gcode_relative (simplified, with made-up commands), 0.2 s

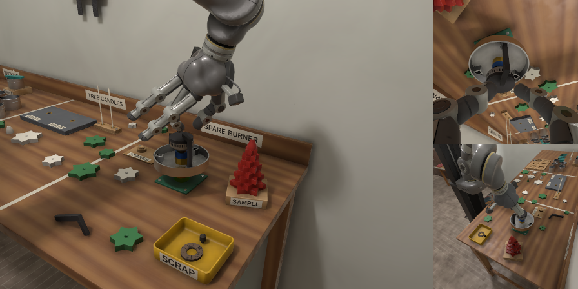R 560 -150 979, 4 40 -92, -95 29 8, 23, tips 0 -24 175, 30 123 158, 0 22 178, -30 124 158. Camera 65 -576 1239, 74 52 -43, 59 -80 5

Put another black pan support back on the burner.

G91 G1 X17.3 Y24.7 Z0.4 A-7.5 B1.8 C17.2 S23.9
